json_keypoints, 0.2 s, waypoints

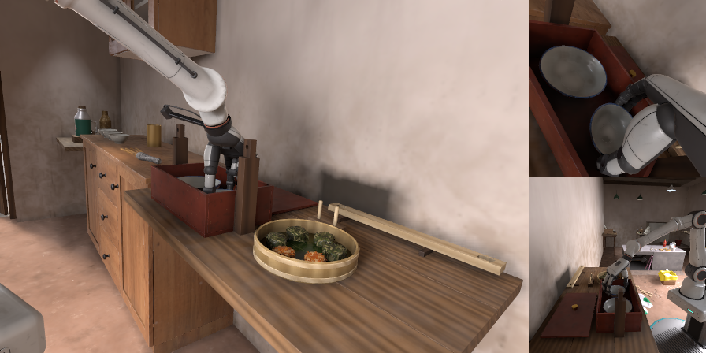R 622 -108 74, -1 0 -100, 99 14 -1, 105, tips 22 4 177, 33 130 178, 8 131 178, -14 61 79, -31 59 72. Base. Camera -16 -585 307, 85 47 -22, 50 -86 8
{"arm": {"points": [623.2, -107.3, 194.3, 560.1, -116.5, 75.0, 683.9, -99.2, 73.7], "thumb": [21.5, 3.9, 176.8], "index": [33.4, 129.9, 178.0], "middle": [8.4, 130.6, 177.7], "ring": [-14.2, 60.9, 79.3], "little": [-31.0, 59.1, 72.2]}, "base": [0.0, 0.0, 0.000]}

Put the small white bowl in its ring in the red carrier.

{"arm": {"points": [622.6, -106.7, 187.3, 567.0, -114.9, 67.8, 676.4, -99.7, 66.9], "thumb": [21.8, 24.8, 177.5], "index": [32.7, 119.2, 178.2], "middle": [8.5, 119.9, 176.7], "ring": [-14.4, 61.3, 78.6], "little": [-30.2, 58.7, 72.9]}, "base": [-0.1, -0.1, 0.000]}
